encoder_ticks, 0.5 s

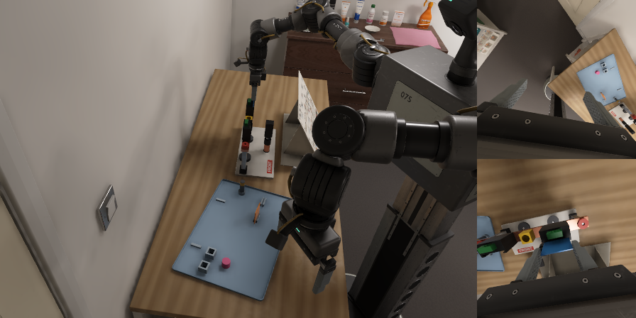R joints 77 106 -106 77 -63 10 -85, 148 -782 1047, 0 0 -100, -54 -84 0, 59. L joints 126 9 -127 72 -74 43 147, 608 177 1338, 0 0 -100, 0 -100 0, 110. Torso joints 937. Base. Camera 929 482 1952, -37 -65 -66, -89 46 5
2921,3254,844,2922,1332,2159,1082,59,3485,2154,602,2864,1211,2538,3717,110,937,0,0,2048

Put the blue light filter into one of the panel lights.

2920,3243,810,2916,1367,2166,1091,48,3485,2154,601,2863,1210,2539,3716,110,937,0,0,2048
